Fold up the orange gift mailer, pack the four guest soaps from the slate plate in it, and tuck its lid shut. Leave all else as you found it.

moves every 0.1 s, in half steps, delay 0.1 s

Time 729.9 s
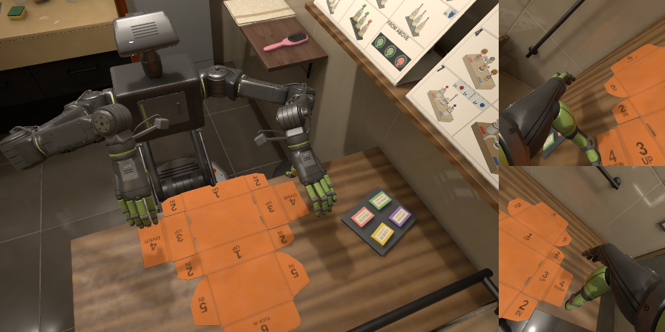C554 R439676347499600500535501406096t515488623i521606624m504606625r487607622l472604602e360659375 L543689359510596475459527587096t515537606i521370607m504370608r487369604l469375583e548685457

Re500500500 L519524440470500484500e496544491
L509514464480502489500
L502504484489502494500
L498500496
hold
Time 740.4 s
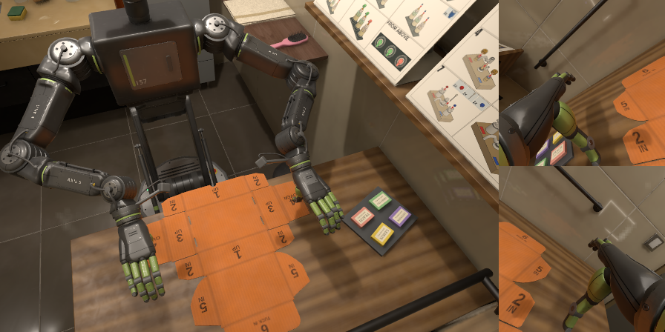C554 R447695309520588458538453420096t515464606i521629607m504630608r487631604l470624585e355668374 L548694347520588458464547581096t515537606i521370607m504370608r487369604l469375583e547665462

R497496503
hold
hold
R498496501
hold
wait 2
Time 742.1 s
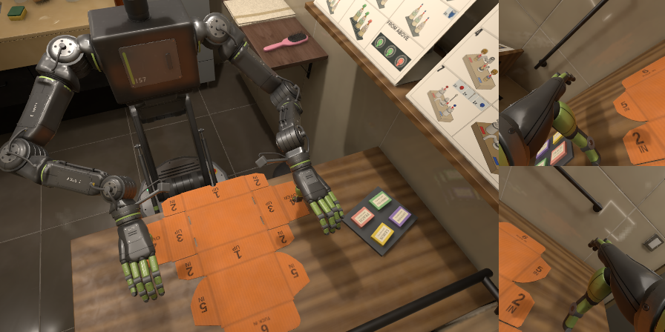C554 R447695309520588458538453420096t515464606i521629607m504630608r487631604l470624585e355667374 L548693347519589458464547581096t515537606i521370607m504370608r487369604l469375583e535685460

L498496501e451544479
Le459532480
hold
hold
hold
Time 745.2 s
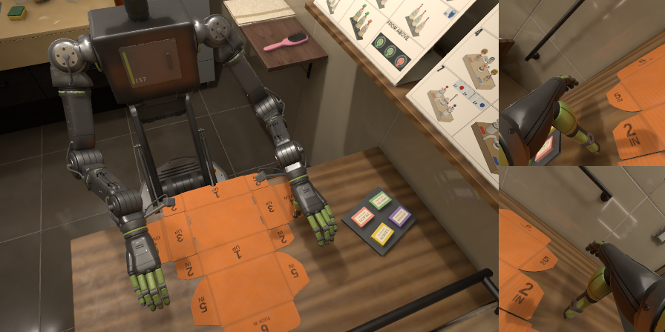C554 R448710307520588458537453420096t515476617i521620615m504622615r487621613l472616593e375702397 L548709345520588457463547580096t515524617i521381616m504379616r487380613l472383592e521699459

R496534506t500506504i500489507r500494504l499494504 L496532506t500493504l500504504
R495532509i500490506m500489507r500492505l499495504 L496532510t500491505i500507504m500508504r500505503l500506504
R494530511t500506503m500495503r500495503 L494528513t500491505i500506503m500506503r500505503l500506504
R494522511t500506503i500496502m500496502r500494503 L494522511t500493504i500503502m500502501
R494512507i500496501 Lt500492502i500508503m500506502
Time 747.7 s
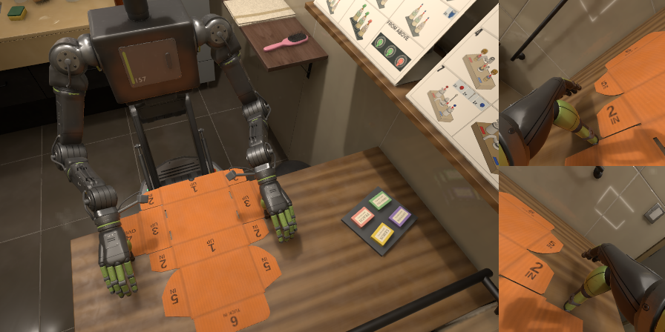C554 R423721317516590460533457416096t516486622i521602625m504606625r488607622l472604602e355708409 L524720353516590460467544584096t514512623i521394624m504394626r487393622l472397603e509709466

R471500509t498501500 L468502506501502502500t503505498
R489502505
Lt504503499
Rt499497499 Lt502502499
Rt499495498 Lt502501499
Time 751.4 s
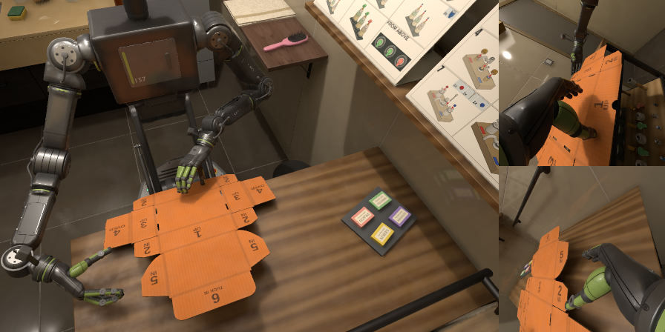C554 R415710314586522545541519411096t515488623i521603625m504606625r488607622l472604602e357693389 L457727393506576436563547562085t514503624i521403626m504403625r488402622l472402606e515708499

R563504528
R584498533
R590496535
R580498532
R564498526 L501500502
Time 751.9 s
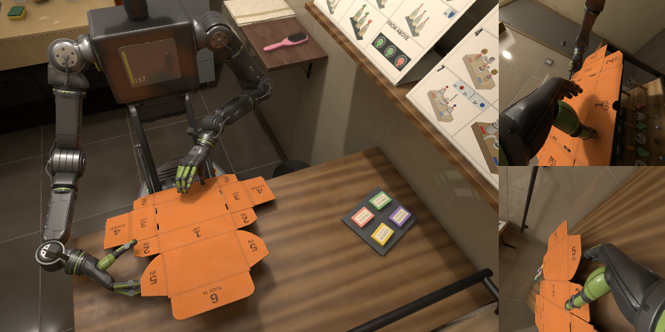C554 R433711321589510545542523412096t515488623i521603625m504606625r488607622l472604602e364700395 L457727393506576436563547562086t515504624i521403626m504403625r488402622l472402606e515708499

R541494516 L500492500501504493500
R516488508 L497476499505508481500t500499501
R503488503 L497472493508512473500t500499500e538484433
R498492501 L502482484509514468500
Ri501504499 L512490471508514467500
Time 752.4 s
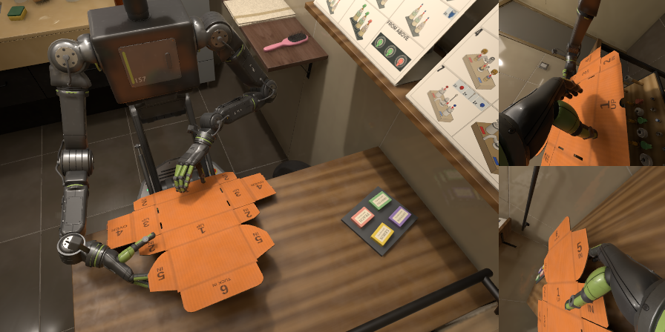C554 R442710325589510545542523412096t515488623i521603625m504606625r488607622l472604602e368702397 L457724392512577438571537560086t516504625i521403626m504403625r488402622l472402606e519706490

L518494458506512467500
L519496451505512470500t499500500
L520496449503512471500
L519498456504510477500
L513500469502506488500
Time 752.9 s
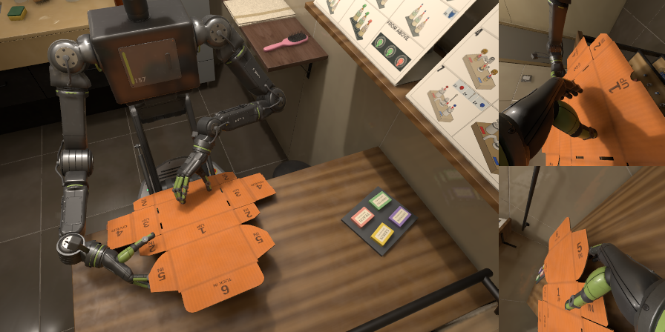C554 R442710325589510545542523412096t515488623i521607624m504606625r488607622l472604602e367702397 L462723380528575440585510552085t515503624i521403626m504403625r488402622l472402606e525700470

L508506482
L504516490
Ri500499500 L504528494
L504540494
L507544495i502499500
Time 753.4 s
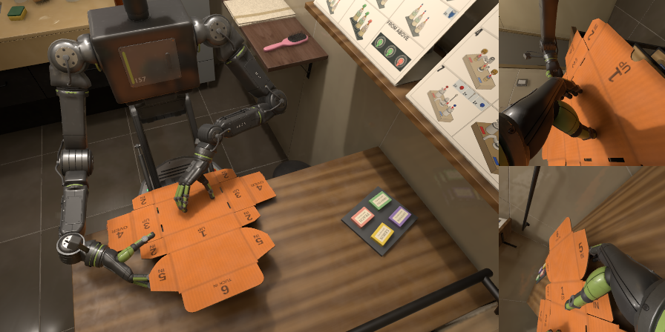C554 R442710325589510545542523412096t515488623i521607624m504606625r488607622l472604602e367702397 L464725375529574439587506549085t513504624i519404626m504403625r488402622l472402606e525699466

Lt506498501
Ri501499501 L507532497506498498500t510498502i504499500
Lt512497502
Ri502498501 Lt514497502i505499500
R502498499500500500500i502497501 Lt510495502i505501501m500501500
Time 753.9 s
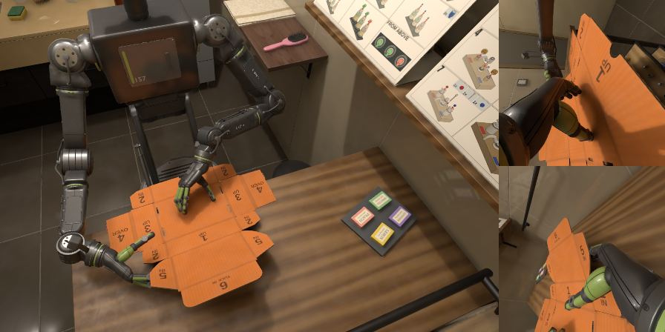C554 R442710325589510545542523412096t515488623i520607623m504606625r488607622l472604602e367702397 L464727375530573438587506550087t507505623i517404625m504403625r488402622l472402606e524700467

Lt509491502i504503501m500502500
Lt508487502i504506501m500503500
Lm500503500
R501496502i502497501 Lt508488502
R500476526495490498500i502496501 Lt509492502i504504501
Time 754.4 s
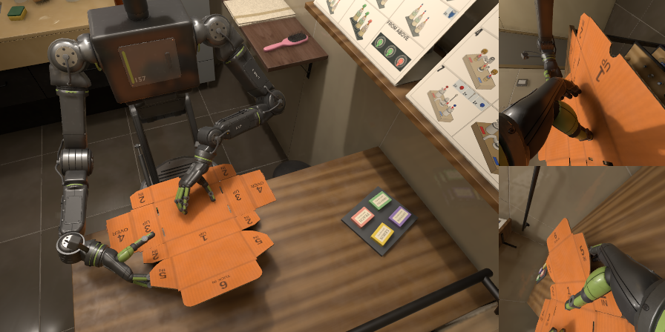C554 R442710325589510545542523412096t515488623i521606624m504606625r488607622l472604602e367702397 L464727375530573438587506550084t506503624i517403625m504405625r488402622l472402606e524700467

R498450553487478494500i501495501e476506510 Lt509494502i504503501m500499500
R485444571482472492500i501494502 Lt509496502
R470454575479474491500t500504501i500499501m500496500r500496500l500498501 Lt509497501i504502501
R465472564481480490500t500510502i500501500m500499500l500497502 Lt509498501i504501501m500499500
R472488552483482490500t500515503i499497500m500498500r500497500
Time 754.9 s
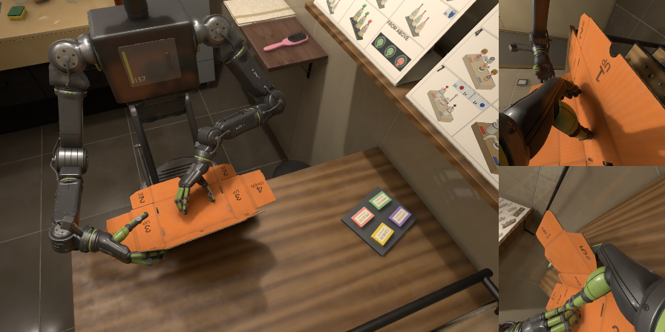C554 R438699339581512557556511418096t515488623i522606624m504606625r488606622l472604603e361705401 L464727374530573438587506549083t506503624i516404625m504405625r488402622l472402606e524700467

R478496546483482490500t500524503i499490502m500496501r500499500 Lt509499501
R478500548480482489500t501526502i499489502m500494501
R479504554478482487500t501527500i500489502m500493501
R478508558478482487500t501522498i500491501m500494501 Li505500500m500499500
R478530557477482490500t499480497i501500497m500494499r500491500l501493503
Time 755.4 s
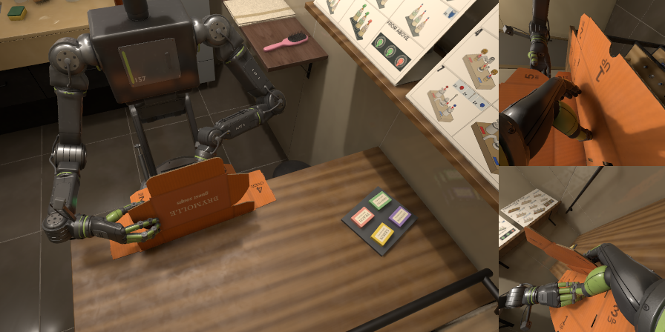C554 R431698354573516567568490428059t516521627i520593628m504599626r488603622l472601604e356708408 L464727374530573438587507549084t506503623i516404625m504405625r488402622l472402606e524700467

R478556546475486497500t499480498i501495495m500489499r500484500l500489505
R498558494481496512500t499475499i501504494m500497499r500493500l500494503
R521546440486502525500t500491499i500506497m500502499r500502500l500501500
R528538420487506531500i500504501m500501500r499499500l501500500
R524540432486508534500t500502500i500497502m500499500r499500500l501497501
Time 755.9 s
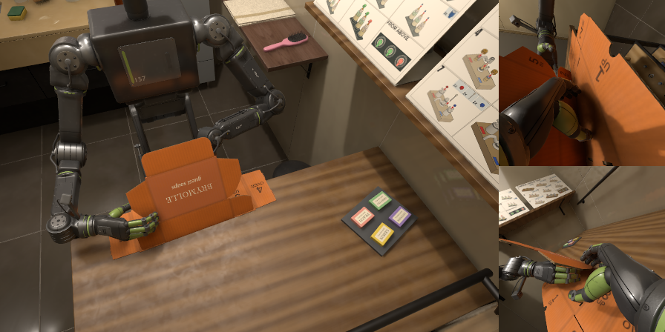C554 R429709357566532568575480437072t515504625i521591623m504592625r488594622l472594608e356708409 L464727374530572438587506550084t506503623i516403625m503404625r488402622l472402606e524700467

R509534447484510535500t500504500i500490502l500491502
R492524458480510532500t500506500i499490501m500498500r500499500
R463510474482508525500t500506500i499491500m500498500r500499500l500495500 Lt509500501
R443496493484506519500t500507500i500492500m500496500l500497500
R470486527t500508500i500491500m500495500r500499500l500497500
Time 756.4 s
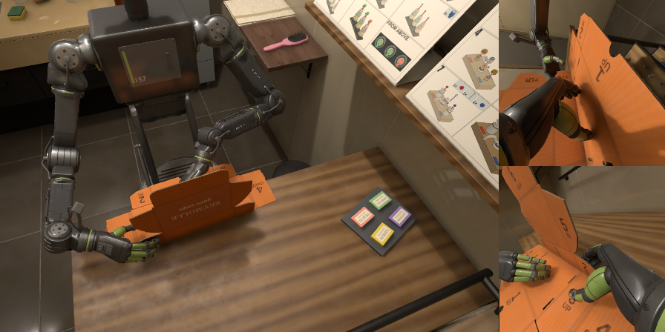C554 R428718344558559556574491434064t515509625i521585625m504590625r487592622l472585609e355702400 L464727374530573438587506550084t506503623i516403625m503404625r488402622l472402606e524700467

R520482555497500503500t500507500i500491500m500495500l500496500
R562486546t500496500i500503500m500497500r500493500l500504500
R577490520i501507500l500504500
R519494499i501509500l500504500
R440494490499502498500i501506500l500501500
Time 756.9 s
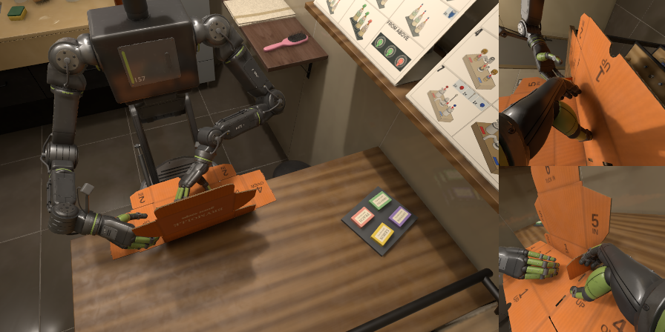C554 R434715352555564553574492433058t515511625i521583625m504584625r487586622l472586609e353705405 L464727374530573438587507550085t506503623i516403625m503404625r488402622l472402606e524700467

R396504499493510488500
R397512512489516479500i500499500
R435512511491512484500
R477504503i500497500
hold
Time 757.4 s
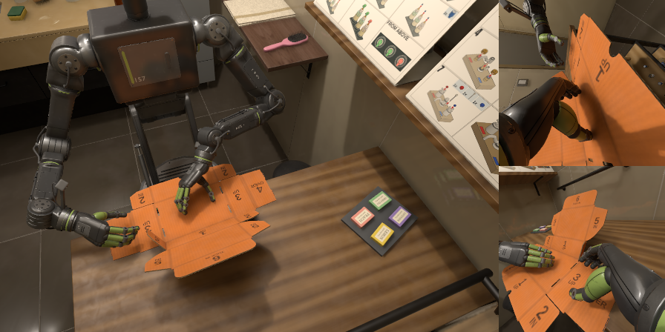C554 R414716353566561544566480428060t515509625i521586625m504584625r487585622l472587609e341707416 L464727374530572438587506550085t506503623i516403625m503404625r488402622l472402606e524700467

hold
hold
hold
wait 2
R505502496
R507504495
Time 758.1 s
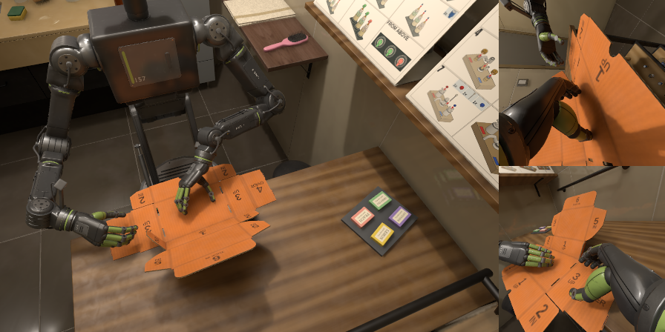C554 R414716353566561544567480428060t515509625i521584625m504584625r487585622l472587609e341707416 L464727374530573438587506550085t506503623i516403625m503404625r488402622l472402606e524700467

hold
hold
hold
R500484532488500492500t500497500i500502500m500503500r500502500l500502500 L509502496519500505500
R501470566476500484500t500496500i500504500m500505500r500504500l501502500 L512482493531500513500i504500501
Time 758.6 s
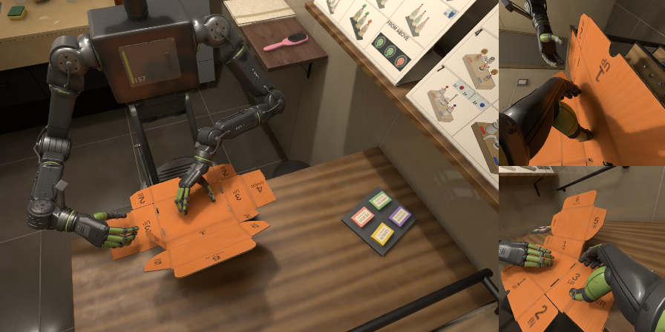C554 R414716353567561544566479428060t515509625i521584625m504584625r487585622l472587609e342707416 L464727374530574439587506550084t506503623i516403625m503404625r488402622l472402606e524700467

R502470579471500482500t500496500 L512480493535502516500i502501501m501499500
R504476580470500480500t500497500i500503500m500503500r500503500l500503499 L511486495535502516500t504503501i501498501m501497500r500497500l500498499
R506484578472502479500 L511492495535504516500t501505500i501496500m500495500r500496500l500497498
R508490572473502481500 L510494494533504517500t501505500i501496500m500495500r500495500l500496498
R511500569473502481500 L514496492535502516500t500505499i500495499m500495500r500495500l500496498
